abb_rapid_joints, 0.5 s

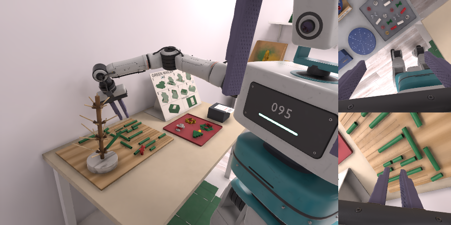R joints 104 72 -122 63 -90 97 92, 342 -646 111, -39 -15 -91, 90 -24 -35, 22. L joints 158 22 -118 82 150 -104 52, 352 121 502, 0 0 -100, 0 -100 0, 128. Torso joints 376. Base. Camera 544 249 581, -41 -80 -43, -91 42 8
T_ROB_R: MoveAbsJ [104.2,71.9,-122.2,63.2,-90.2,96.6,91.8], vmax, fine, tool0;
T_ROB_R: g_MoveTo 22.1;
T_ROB_L: MoveAbsJ [158.5,21.9,-118.2,82.4,149.8,-104.2,51.7], vmax, fine, tool0;
T_ROB_L: g_MoveTo 128.0;
Set_torso [376.1];
Set_base [0.0,0.0,0.0];

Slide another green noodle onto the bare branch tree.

T_ROB_R: MoveAbsJ [90.5,62.8,-124.7,45.9,-92.3,91.5,131.2], vmax, fine, tool0;
